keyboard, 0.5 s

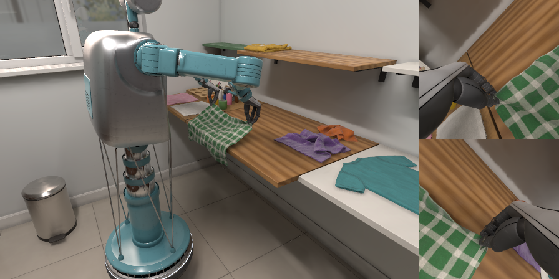R 191 450 1202, -5 100 -3, 87 6 50, 0, tips 15 37 125, 22 50 126, 5 49 125. L 8 450 1523, -6 100 -3, -87 -6 -49, 0, tips 17 -39 126, 21 -52 126, 5 -40 122. Base. Camera 1328, -1 41 91, 100 2 0

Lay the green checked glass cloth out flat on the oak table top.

R> d39 f24 w23 i2 l3 L> d40 f25 w22 i2 l3
